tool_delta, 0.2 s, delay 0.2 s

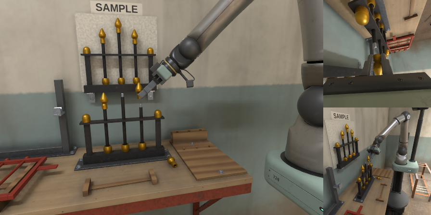R -67 78 642, -74 68 1, -5 -3 -100, 18. Base. Camera 312, 0 19 98, 100 1 0

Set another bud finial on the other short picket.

R508497511501495495483 B500500500
